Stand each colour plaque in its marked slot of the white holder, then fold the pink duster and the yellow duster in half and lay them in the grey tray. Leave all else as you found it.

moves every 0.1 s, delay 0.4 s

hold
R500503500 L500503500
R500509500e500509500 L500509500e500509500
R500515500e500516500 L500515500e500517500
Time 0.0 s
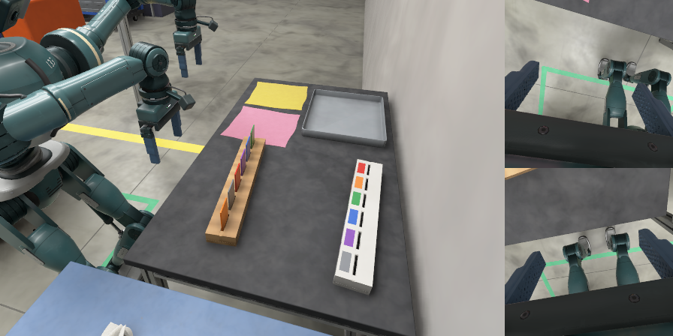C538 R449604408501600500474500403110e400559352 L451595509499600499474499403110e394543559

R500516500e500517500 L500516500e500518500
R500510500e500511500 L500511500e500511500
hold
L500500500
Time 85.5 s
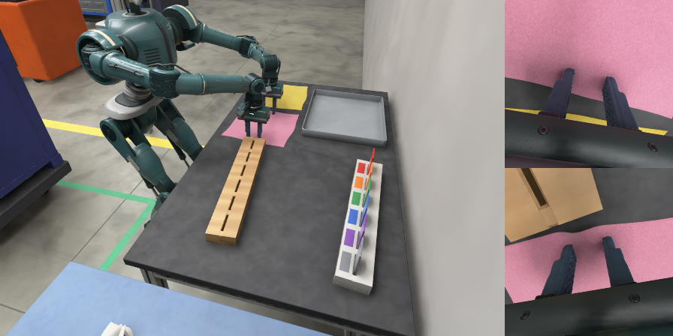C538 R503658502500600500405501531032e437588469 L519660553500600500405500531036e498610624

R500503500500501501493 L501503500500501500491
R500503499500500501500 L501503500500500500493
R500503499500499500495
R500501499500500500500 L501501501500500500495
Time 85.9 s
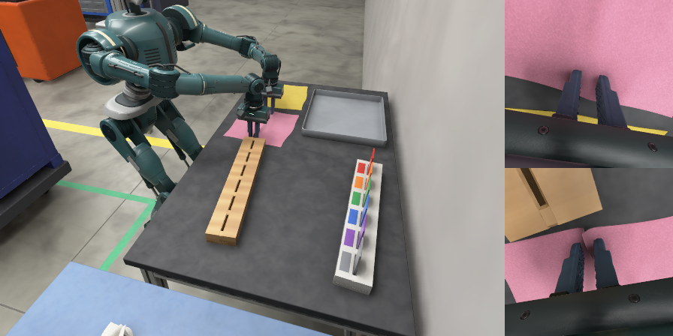C538 R503658502501600500405500531013e437588469 L519660553500600500405499531017e498611624

R500498499 L501498501
R501495499 L501495501
R500493500 L500493500
R500495500 L500494500
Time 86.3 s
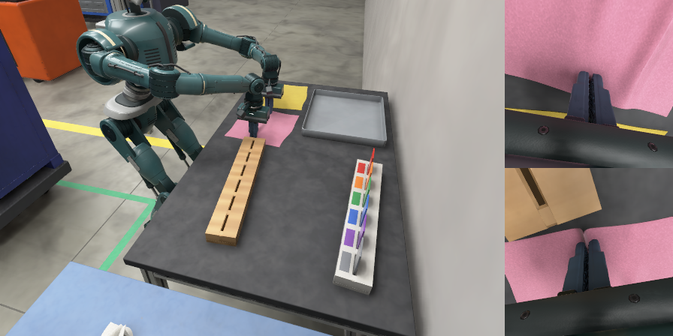C538 R503658502500600500405500531002e437588469 L519660553500600500405500531003e498611624

L500498500
hold
hold
hold
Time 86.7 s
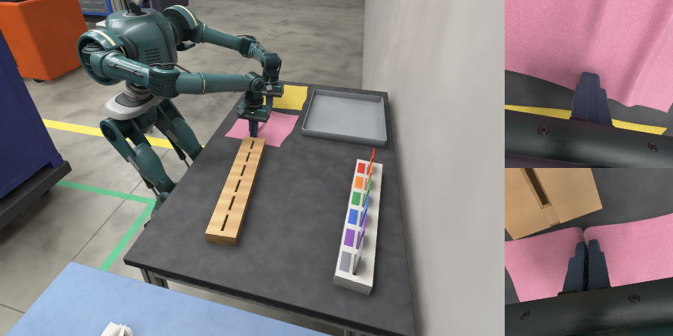C538 R503656502500600500405500531002e437587469 L519658553500600500405500531000e498610624

hold
L500500499
hold
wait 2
L500498500500500500529
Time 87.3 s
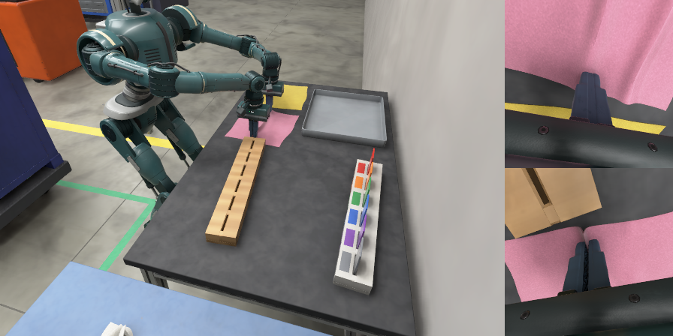C538 R503656502500600500405500531002e437587469 L519658553500600500405500531000e498610624

L500496500500500500540
L500496500500500500540
L500497500500500500540
L500503500500500500539
L500510500
